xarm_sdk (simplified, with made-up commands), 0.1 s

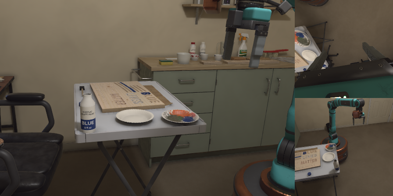R 624 311 311, 8 0 -100, 0 100 0, 110. Camera 1025 919 413, -25 -92 -30, -97 25 3
arm.set_servo_cartesian([624.0, 311.0, 310.8, 179.8, 4.3, -180.0])
arm.set_gripper_position(850)

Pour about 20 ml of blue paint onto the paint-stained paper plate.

arm.set_servo_cartesian([650.3, 259.2, 293.3, 180.3, 9.0, -179.9])
